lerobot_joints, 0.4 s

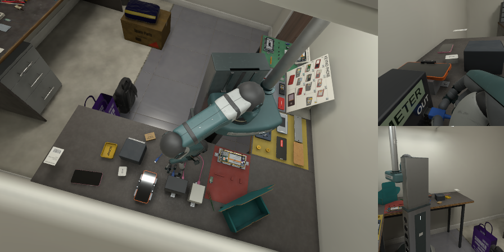R joints 65 99 121 -97 63, 230 -279 38, 70 -24 -67, -35 -94 -2, 5, tips 18 33 107, 18 59 108, 6 45 63. Torso joints 869. Base. Camera 420 -359 1102, -41 18 -89, 13 98 14
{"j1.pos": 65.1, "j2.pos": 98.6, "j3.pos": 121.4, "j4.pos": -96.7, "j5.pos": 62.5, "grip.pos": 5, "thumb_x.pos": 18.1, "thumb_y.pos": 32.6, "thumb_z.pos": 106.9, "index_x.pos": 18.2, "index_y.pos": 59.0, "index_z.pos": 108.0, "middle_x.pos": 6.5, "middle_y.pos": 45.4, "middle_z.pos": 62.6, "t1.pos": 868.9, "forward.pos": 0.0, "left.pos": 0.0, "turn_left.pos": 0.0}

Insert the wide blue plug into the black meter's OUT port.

{"j1.pos": 64.8, "j2.pos": 98.9, "j3.pos": 120.7, "j4.pos": -97.3, "j5.pos": 63.8, "grip.pos": 0, "thumb_x.pos": 21.0, "thumb_y.pos": 54.7, "thumb_z.pos": 92.8, "index_x.pos": 23.7, "index_y.pos": 38.1, "index_z.pos": 92.1, "middle_x.pos": 6.5, "middle_y.pos": 45.1, "middle_z.pos": 62.5, "t1.pos": 868.9, "forward.pos": 0.0, "left.pos": 0.0, "turn_left.pos": 0.0}
